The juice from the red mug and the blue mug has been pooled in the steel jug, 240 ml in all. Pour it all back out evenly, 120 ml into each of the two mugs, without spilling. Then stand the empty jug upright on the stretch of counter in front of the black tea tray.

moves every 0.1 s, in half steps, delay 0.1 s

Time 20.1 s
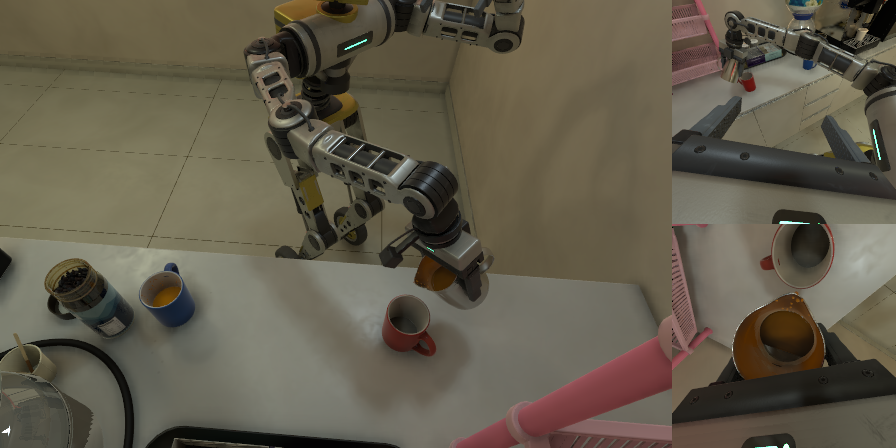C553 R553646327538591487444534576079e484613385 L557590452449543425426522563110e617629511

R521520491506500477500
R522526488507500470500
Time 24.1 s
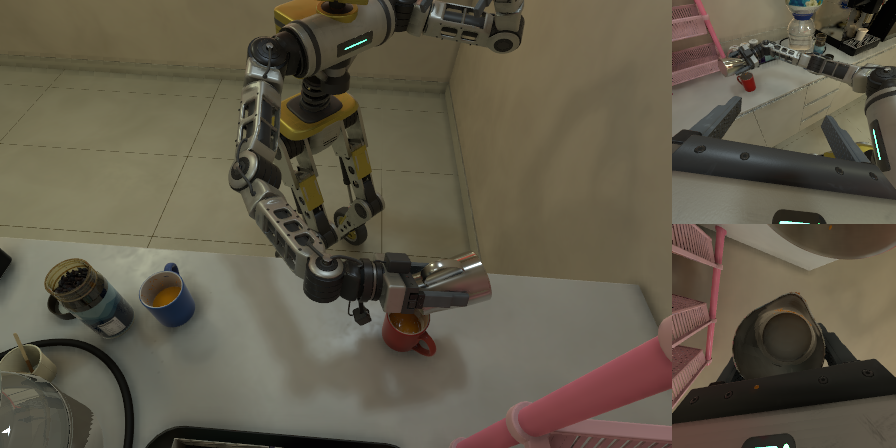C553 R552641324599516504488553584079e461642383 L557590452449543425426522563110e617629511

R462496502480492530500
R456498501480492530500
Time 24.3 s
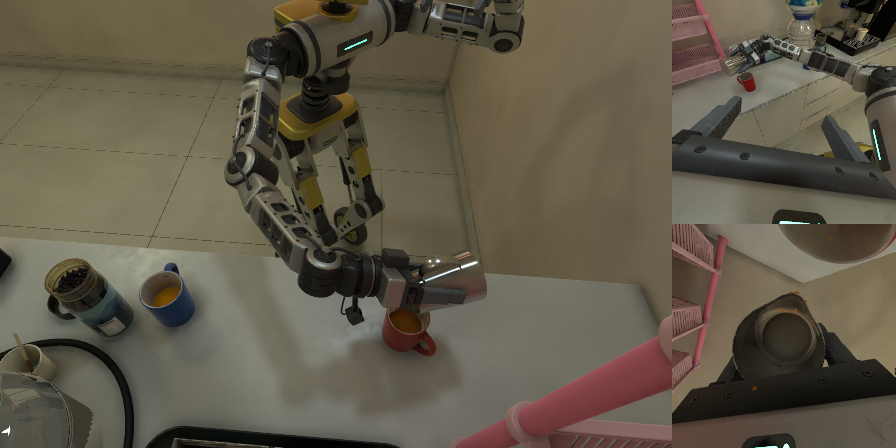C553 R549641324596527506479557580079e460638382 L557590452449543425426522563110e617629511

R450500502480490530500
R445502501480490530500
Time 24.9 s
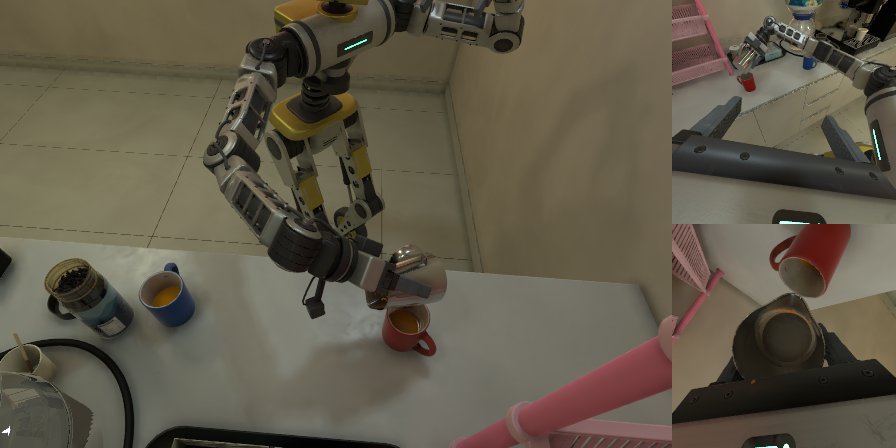C553 R532642324581559505452561563079e452629381 L557590452449543425426522563110e617629511

R437514500480492530500
R437516498480492530500
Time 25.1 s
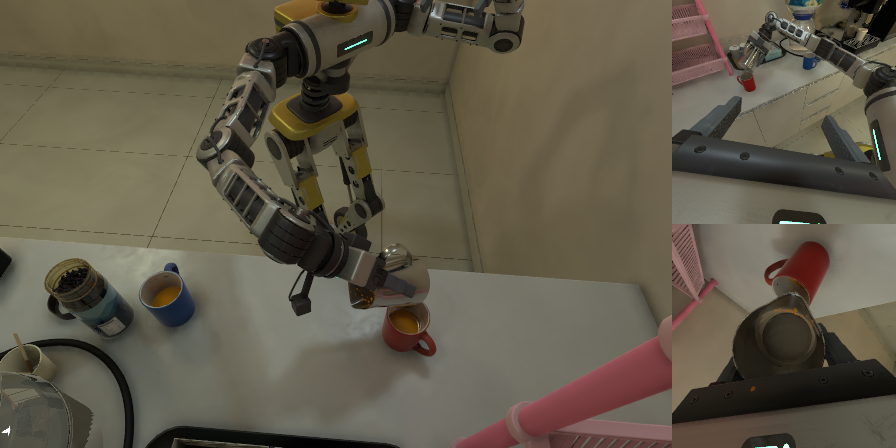C553 R525643324573568503443560557079e449627382 L557590452449543425426522563110e617629511

R439518498480490529500
R441520499480490530500
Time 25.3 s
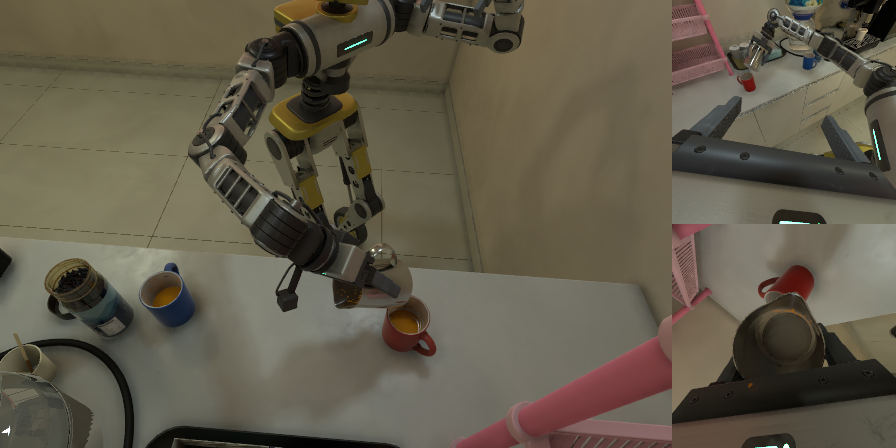C553 R518645324565576499435557550079e446626382 L557590452449543425426522563110e617629511

R443522499481490531500
R447524496481492531500
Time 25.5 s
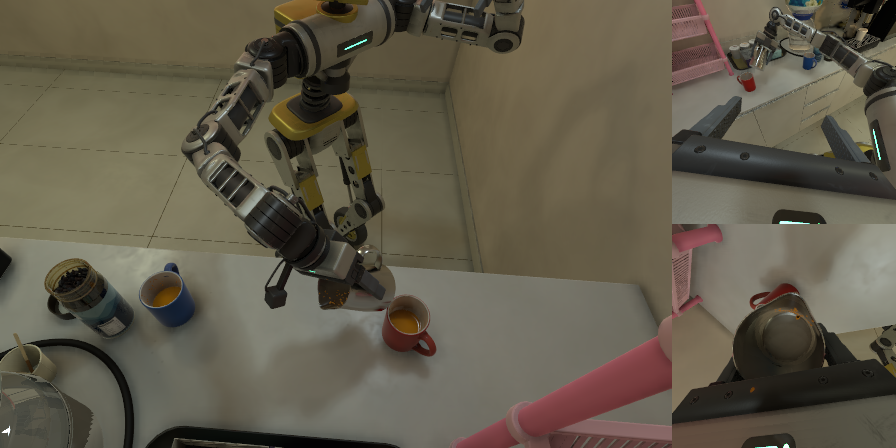C553 R512647324556582496427552544079e443625383 L557590452449543425426522563110e617629511

R449524498480492529500
R451526498480492530500
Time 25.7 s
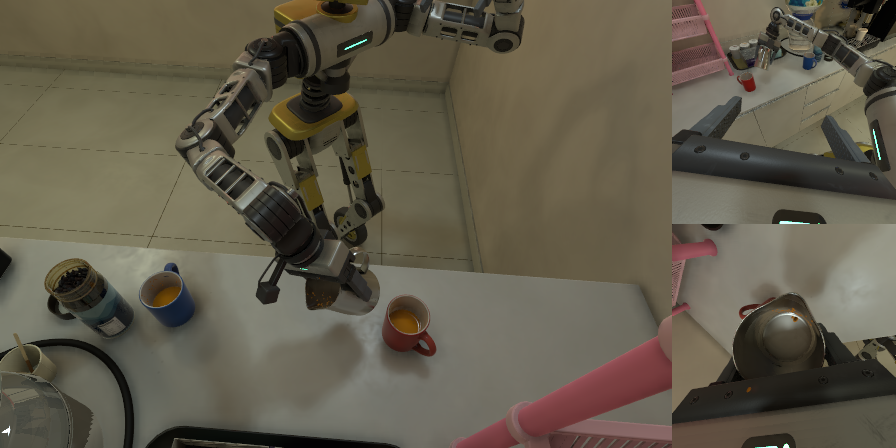C553 R506650323546588491420546538079e440624384 L557590452449543425426522563110e617629511

R455528497480490530500
R461530496480490529500
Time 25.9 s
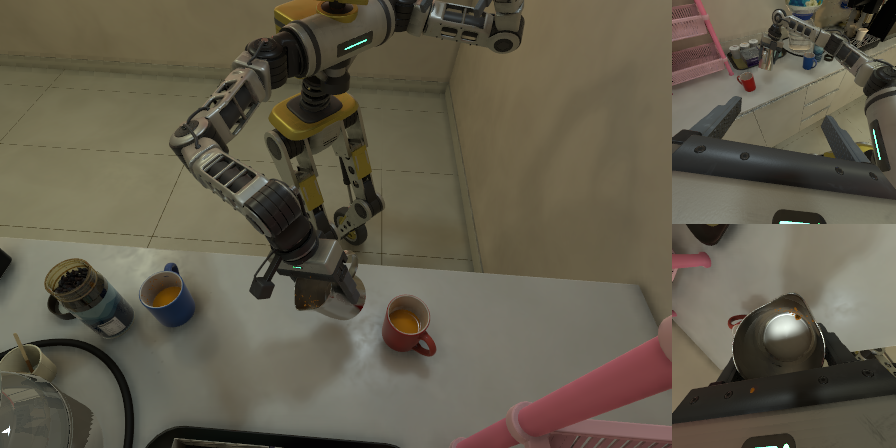C553 R501653323537592486414540532079e437624385 L557590452449543425426522563110e617629511

R465530496481492531500
R469530497481492531500
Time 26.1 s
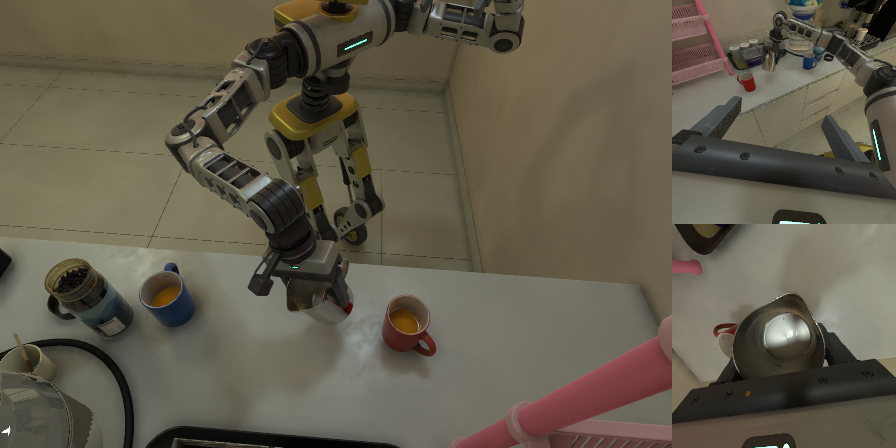C553 R496656322527594480409532526079e435625385 L557590452449543425426522563110e617629511

R471532497480490529500
R475532496480490530500
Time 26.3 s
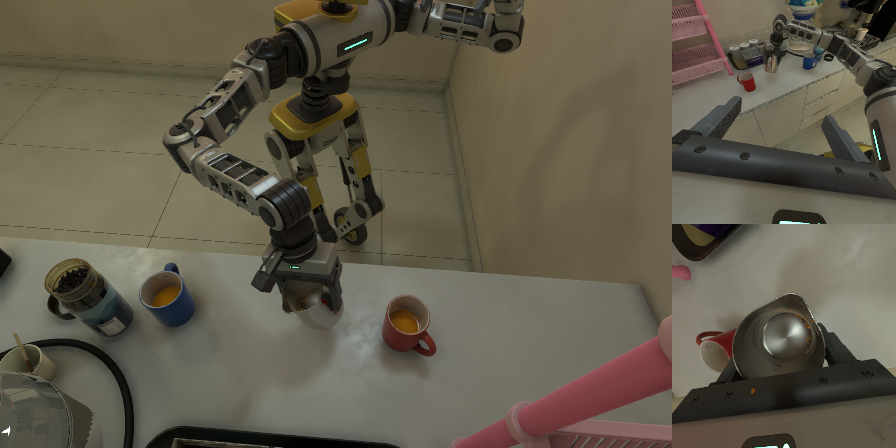C553 R493660322516595474405522521079e434625386 L557590452449543425426522563110e617629511

R479534497482492529500
R486536498486494525500
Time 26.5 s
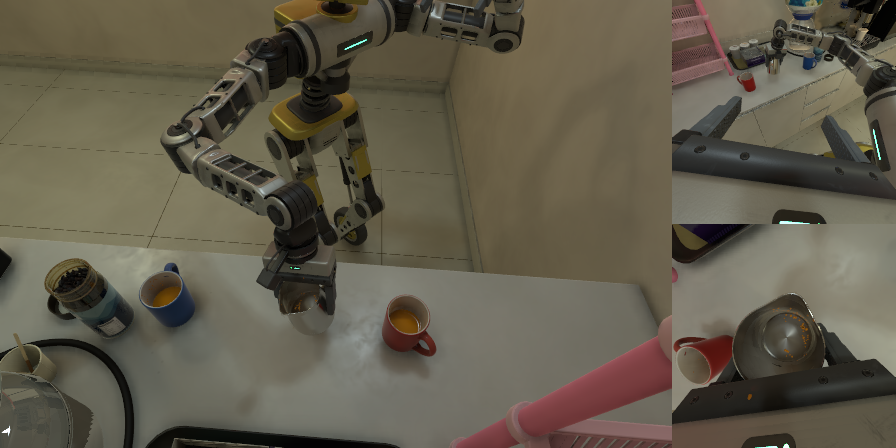C553 R490664321507594467402513516079e433626386 L557590452449543425426522563110e617629511

R489540498489494518500
R492544499493496509500
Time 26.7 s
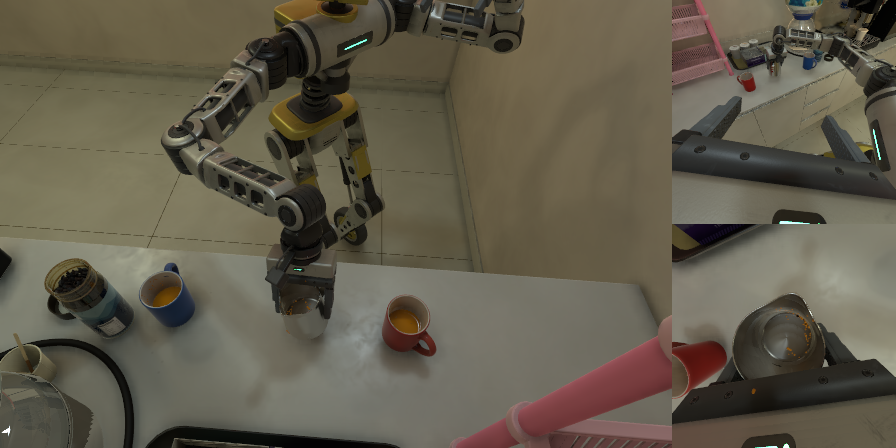C553 R488667321499592462401504513079e433627386 L557590452449543425426522563110e617629511

R496542501
R498532500
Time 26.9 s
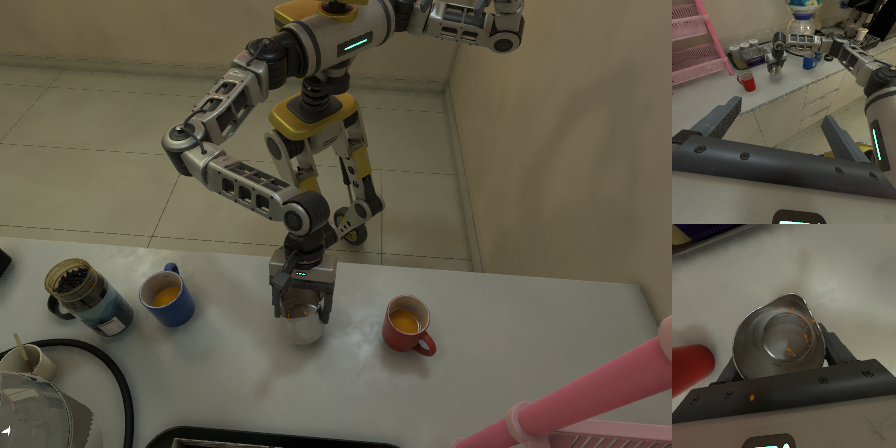C553 R488672321496591459401500511079e432628387 L557590452449543425426522563110e617629511

R500520500
hold
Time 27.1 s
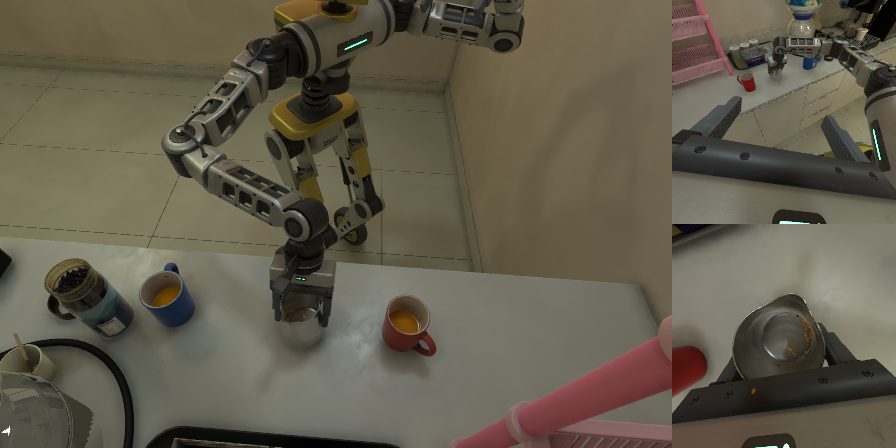C553 R487676321496591459401500511079e432629387 L557590452449543425426522563110e617629511

hold
hold
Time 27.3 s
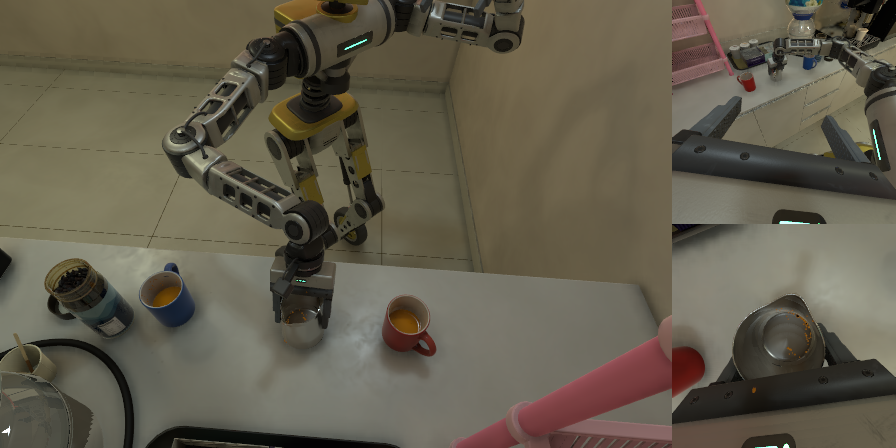C553 R487677321496591459401500511079e432629387 L557590452449543425426522563110e617629511

R500502500500500500531
hold
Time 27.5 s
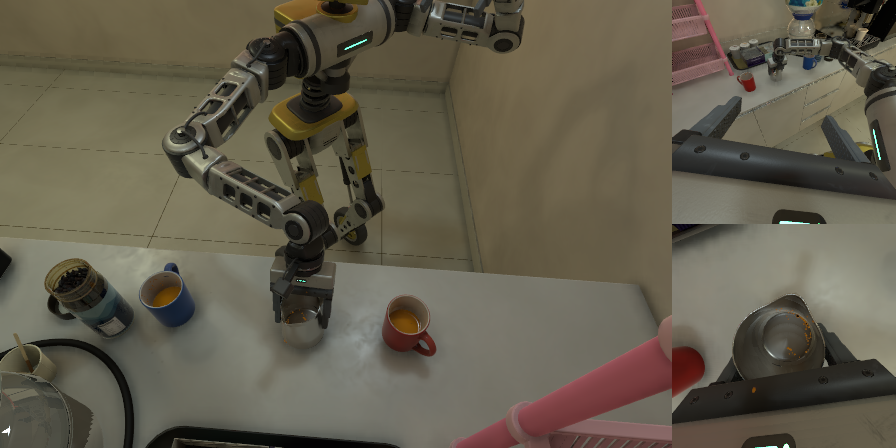C553 R487677321496591459401500511079e432629387 L557590452449543425426522563110e617629511

hold
hold
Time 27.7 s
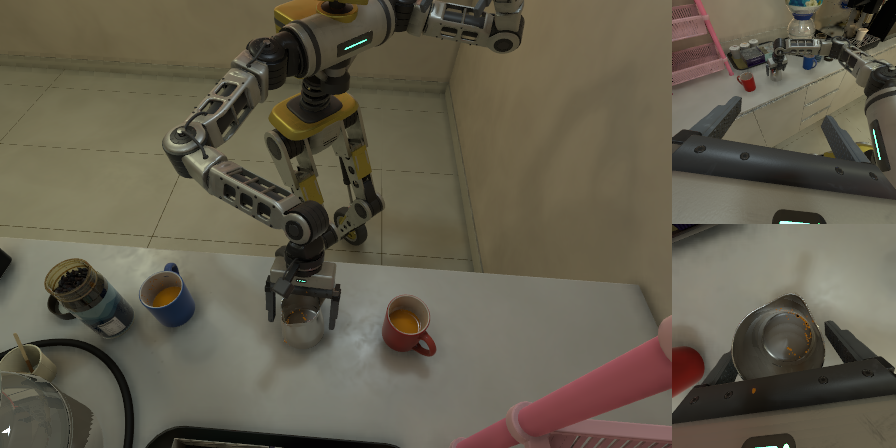C553 R487677321496591459401500511110e432629387 L557590452449543425426522563110e617629511

R499490506
R500472514
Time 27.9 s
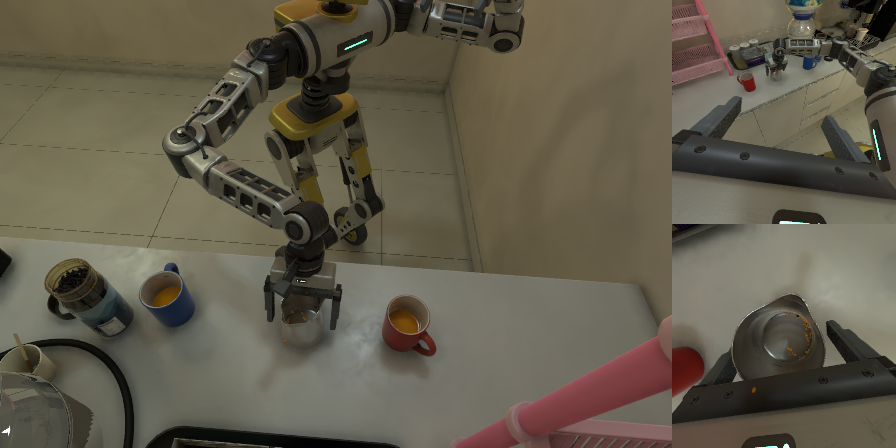C553 R487677321496591459401500511110e432629387 L557590452449543425426522563110e617629511

R502450524
R503436532
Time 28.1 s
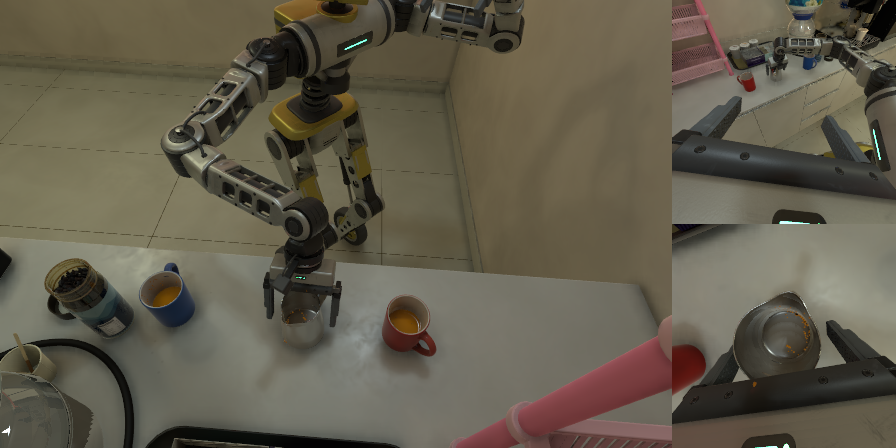C553 R487675322496591459401500511110e431629387 L557590452449543425426522563110e617629511

R501424542e485474505
R496416553
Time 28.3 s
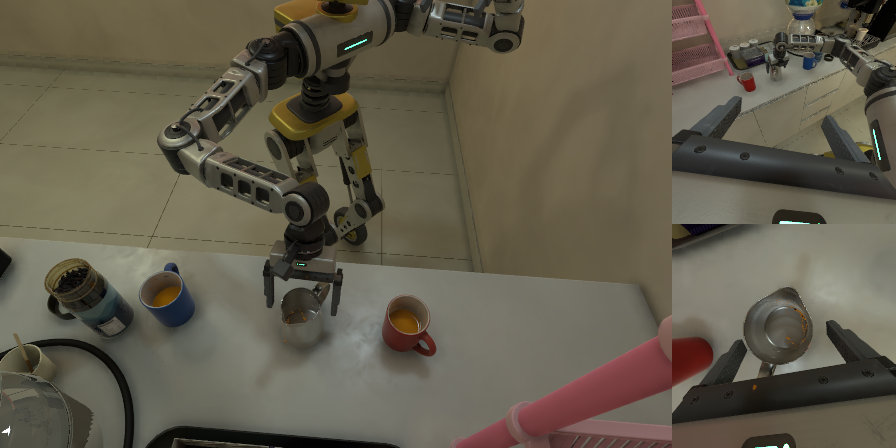C553 R488668326496591459401500511110e430627388 L557590452449543425426522563110e617629511

R493418560
R493428558
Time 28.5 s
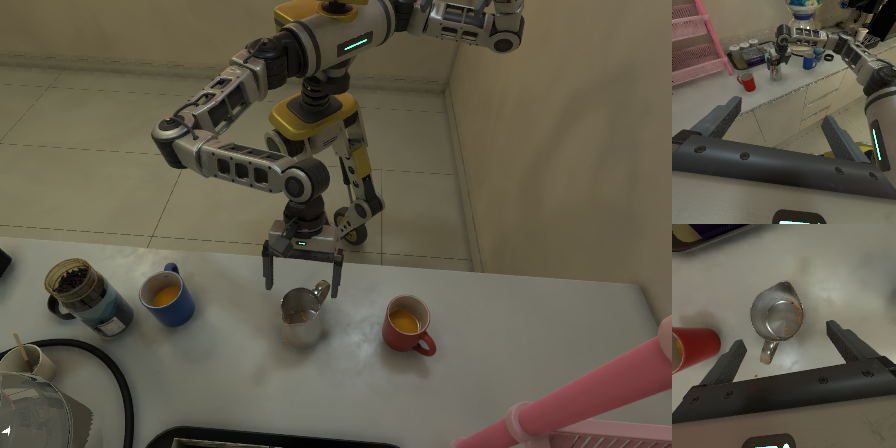C553 R487659331496591459401501511110e428624388 L557590452449543425426522563110e617629511

R492442552
R493456544
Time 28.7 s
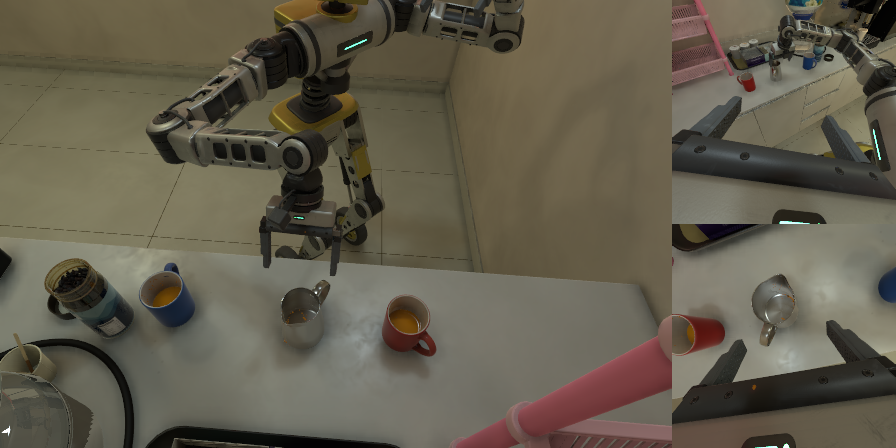C553 R487651338496591459401501511110e426622389 L557590452449543425426522563110e617629511

R495472529
R498488512
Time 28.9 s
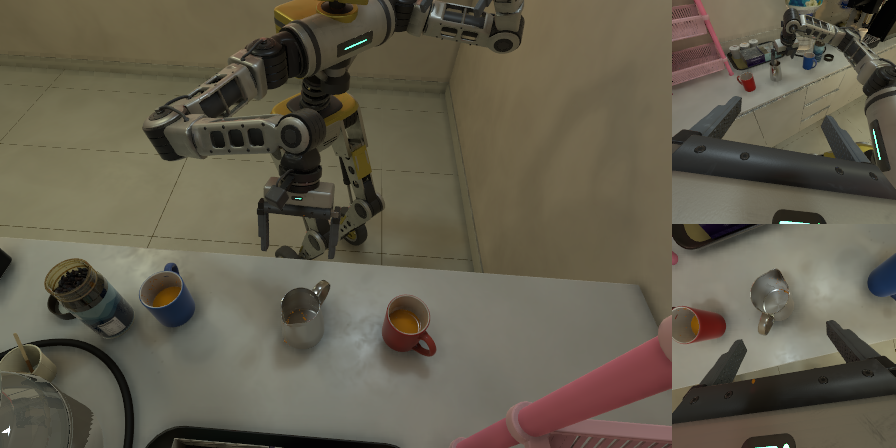C553 R486646343496591459401500511110e425621390 L557590452449543425426522563110e617629511

hold
hold
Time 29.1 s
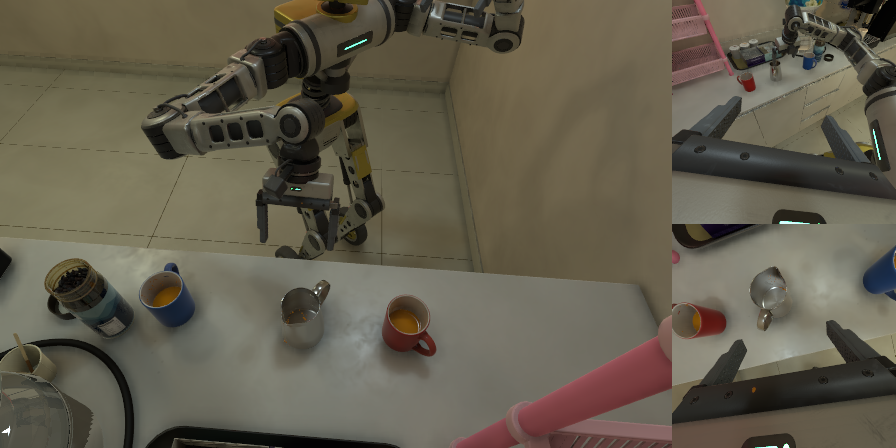C553 R485644344496591459401500511110e425621390 L557590452449543425426522563110e617629511

hold
hold
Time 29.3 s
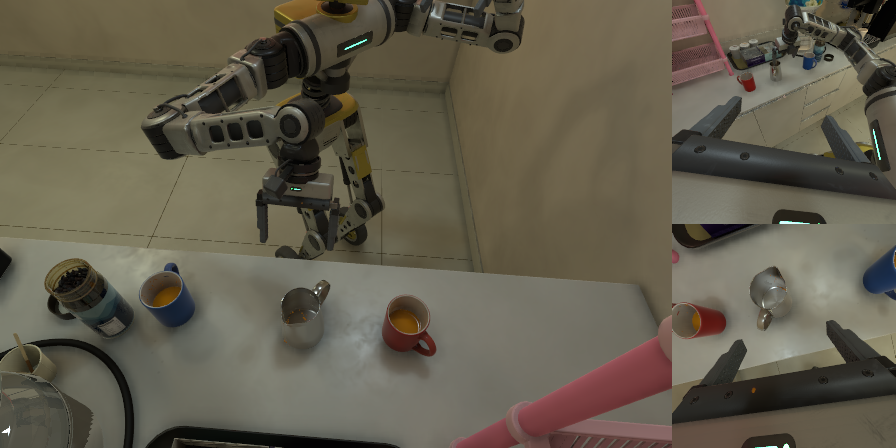C553 R485644344496591459401500511110e425621390 L557590452449543425426522563110e617629511

hold
hold
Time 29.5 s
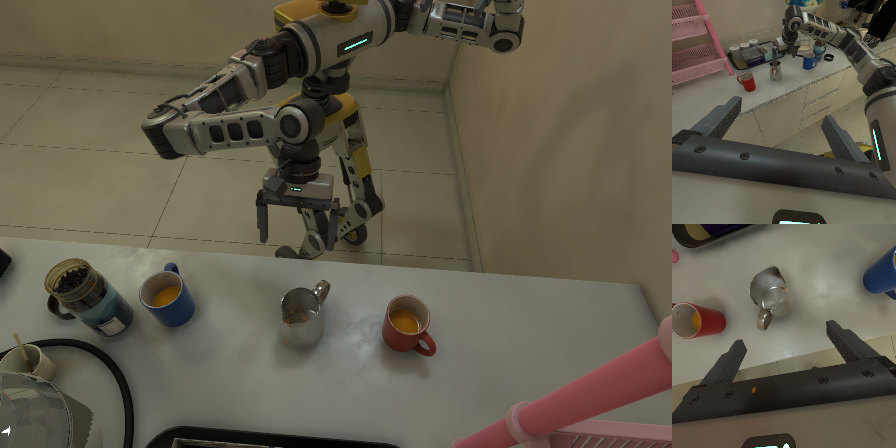C553 R485645344496591459401500511110e425621390 L557590452449543425426522563110e617629511

hold
hold
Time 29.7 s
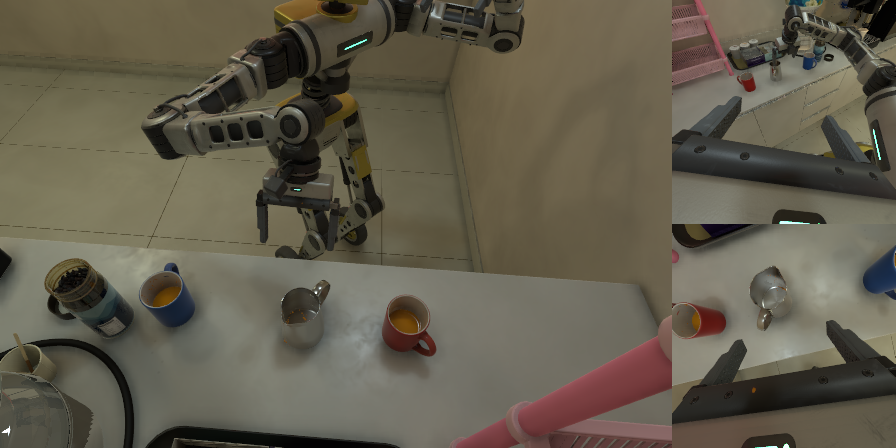C553 R485645344496591459401500511110e425621390 L557590452449543425426522563110e617629511

hold
hold
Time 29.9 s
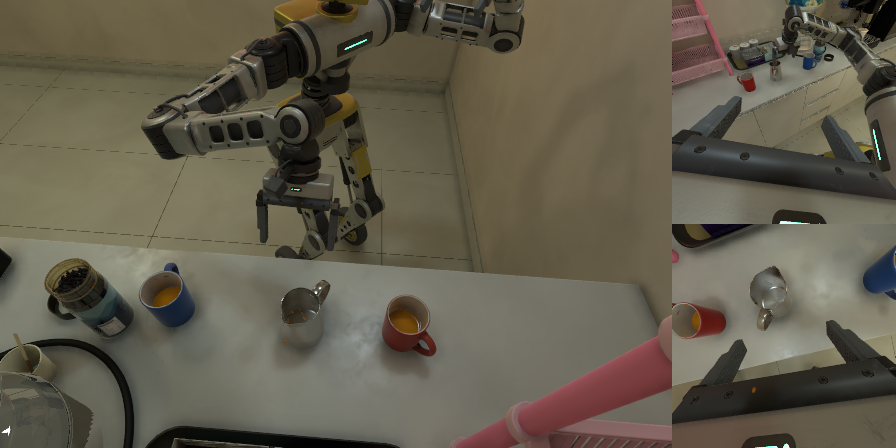C553 R485645344496591459401500511110e425621390 L557590452449543425426522563110e617629511

hold
hold
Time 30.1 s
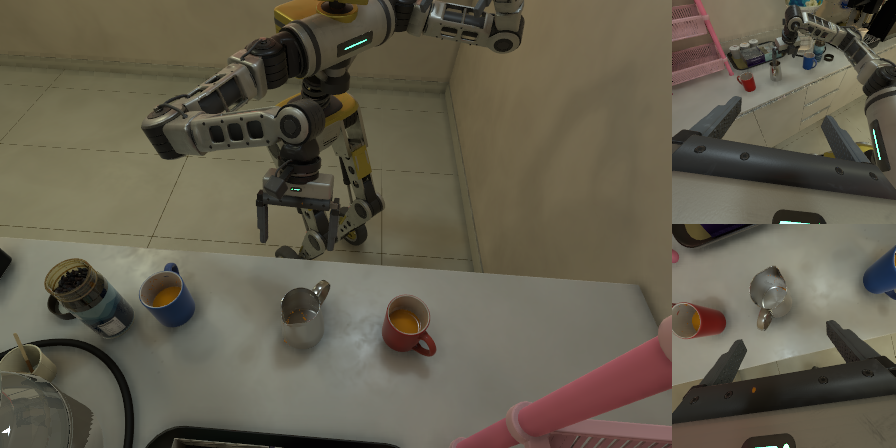C553 R485645344496591459401500511110e425621390 L557590452449543425426522563110e617629511

hold
hold
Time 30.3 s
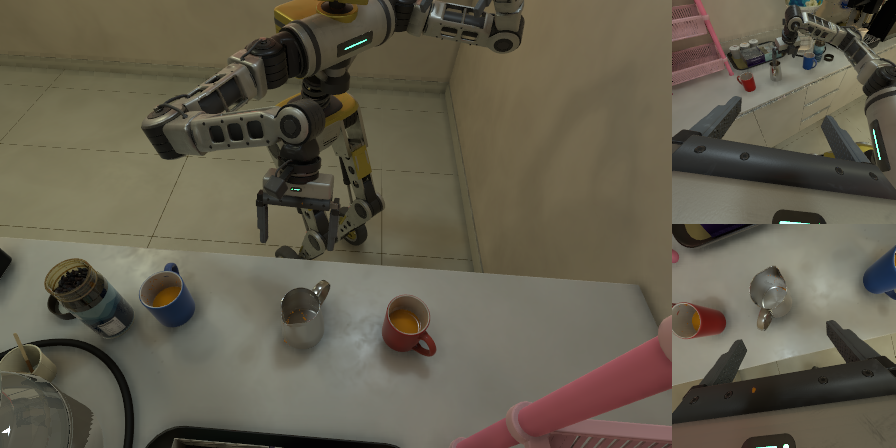C553 R485645344496591459401500511110e425621390 L557590452449543425426522563110e617629511

hold
hold
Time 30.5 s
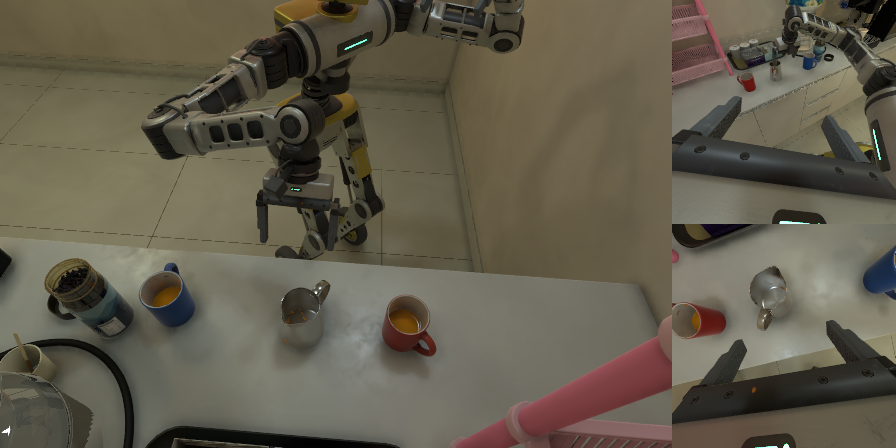C553 R485645344496591459401500511110e425621390 L557590452449543425426522563110e617629511

done
